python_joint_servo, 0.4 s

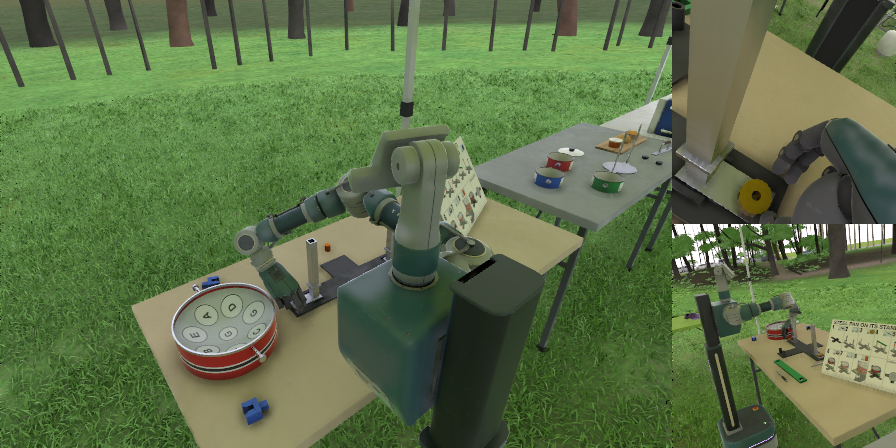R joints 96 7 -119 70 130 -97 -124, 473 -10 34, 1 -22 -98, -100 -4 0, 33, tips 15 22 124, 24 71 125, 6 70 125, -10 40 66, -21 39 60. Torso joints 606. Base. Camera -287 428 822, 67 -52 -52, -62 -78 -1
arm.servo_j([1.669, 0.119, -2.083, 1.214, 2.270, -1.688, -2.168])
arm.gripper.move(0.033)
arm.move_thumb(0.015, 0.022, 0.124)
arm.move_index(0.024, 0.071, 0.125)
arm.move_middle(0.006, 0.070, 0.125)
arm.move_ring(-0.010, 0.040, 0.066)
arm.move_little(-0.021, 0.039, 0.060)
torso.move(0.606)
base.move(0.000, 0.000, 0.000)

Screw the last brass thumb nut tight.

arm.servo_j([1.674, 0.209, -2.082, 1.271, 2.232, -1.692, -2.192])
arm.move_thumb(0.017, 0.023, 0.124)
arm.move_index(0.024, 0.070, 0.125)
arm.move_middle(0.006, 0.071, 0.125)
arm.move_ring(-0.010, 0.041, 0.065)
